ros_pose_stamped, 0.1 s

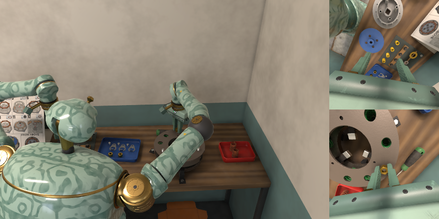R 636 -251 113, -1 0 -100, 48 88 0, 18. L 358 200 205, 0 0 -100, 77 64 0, 66. Base. Camera -513 -494 991, 81 22 -55, 27 -96 2
right_pose: {position: {x: 0.6365, y: -0.2514, z: 0.1131}, orientation: {x: -0.248, y: -0.969, z: 0.000, w: 0.003}}
right_gripper: {position: 0.0183}
left_pose: {position: {x: 0.3584, y: 0.2001, z: 0.2054}, orientation: {x: 0.423, y: 0.906, z: 0.000, w: 0.002}}
left_gripper: {position: 0.0665}
base: {forward: 0.0000, left: 0.0000, turn_left: 0.000}

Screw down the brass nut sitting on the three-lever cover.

right_pose: {position: {x: 0.6369, y: -0.2515, z: 0.1144}, orientation: {x: -0.424, y: -0.906, z: -0.001, w: -0.001}}
right_gripper: {position: 0.0002}
left_pose: {position: {x: 0.3586, y: 0.2002, z: 0.2053}, orientation: {x: 0.424, y: 0.906, z: 0.000, w: 0.002}}
base: {forward: 0.0000, left: 0.0001, turn_left: 0.000}
